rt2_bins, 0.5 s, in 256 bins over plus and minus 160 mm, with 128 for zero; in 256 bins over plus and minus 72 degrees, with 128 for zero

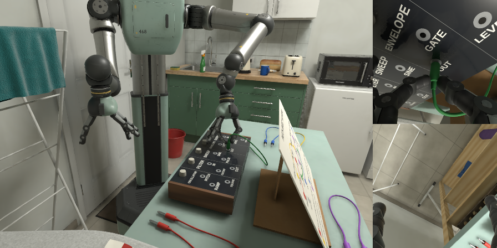R 569 -233 951, 0 -1 -100, 0 100 -1, 126, tips 0 -76 145, 23 103 129, 0 74 147, -23 103 129. L 598 217 900, 45 -9 -89, 14 99 -3, 6, tips 0 11 143, 23 -78 145, 0 -12 146, -23 -84 143. Base. Camera 1321 -180 1281, -89 27 -36, 29 96 1

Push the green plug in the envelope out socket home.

0 128 128 128 128 128 128 0 128 128 128 128 128 128 128 128 128 128 128 128 127 128 122 128 128 128 255 128 128 128 128 128 128 128 128 128 128 128 128 128 128 128
